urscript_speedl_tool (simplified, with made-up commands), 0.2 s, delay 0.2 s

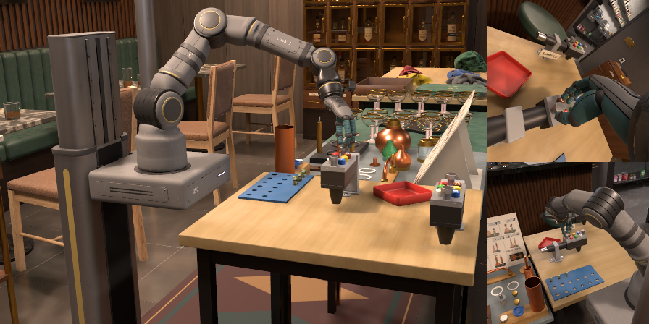R 242 342 1475, 0 100 1, 27 1 -96, 25, tips 12 20 104, 20 58 105, 6 58 105. Base. Camera 488, -1 25 97, 100 3 0

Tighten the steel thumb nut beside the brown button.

speedl(in_tool([0.001, -0.006, 0.003, 0.02, 0.01, -1.61]), a=5)
rq_move(175)
set_thumb([0.000, 0.000, 0.000])
set_index([0.000, 0.000, 0.000])
set_middle([0.000, 0.000, 0.000])
set_base([0.000, 0.000, 0.00])
